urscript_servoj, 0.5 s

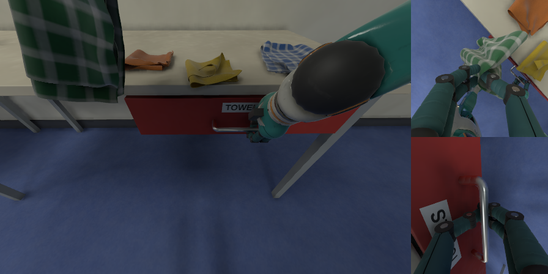R joints 89 51 -104 121 -161 73 115, 465 -132 691, 58 1 -81, -81 0 -58, 0, tips 0 -1 141, 12 5 145, -12 5 145. L joints 115 78 -70 121 -71 94 22, 414 198 1004, 0 1 -100, 66 -75 0, 0, tips 0 10 147, 12 -6 147, -12 -6 148. Torso joints 414. Base. Head 0 46. Camera 182 0 945, 70 0 -72, 0 -100 0
servoj([1.5454, 0.8935, -1.8172, 2.1105, -2.8097, 1.2677, 2.0015]) # right
rq_move(255) # right
set_thumb([0.000, -0.001, 0.141]) # right
set_index([0.012, 0.005, 0.145]) # right
set_middle([-0.012, 0.005, 0.145]) # right
servoj([2.0059, 1.3640, -1.2215, 2.1110, -1.2379, 1.6413, 0.3768]) # left
rq_move(255) # left
set_thumb([0.000, 0.010, 0.147]) # left
set_index([0.012, -0.006, 0.147]) # left
set_middle([-0.012, -0.006, 0.148]) # left
set_torso([0.414])
set_base([0.000, 0.000, 0.0000])
set_head([0.0004, 0.7981])

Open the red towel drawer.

servoj([1.5214, 0.8990, -1.8160, 2.1827, -2.8374, 1.3343, 2.0238]) # right
set_thumb([0.000, 0.015, 0.130]) # right
set_index([0.012, -0.015, 0.135]) # right
set_middle([-0.012, -0.014, 0.135]) # right
servoj([2.0039, 1.3659, -1.2217, 2.1147, -1.2383, 1.6392, 0.3777]) # left
set_thumb([0.000, -0.006, 0.140]) # left
set_index([0.012, 0.004, 0.143]) # left
set_middle([-0.012, 0.005, 0.143]) # left
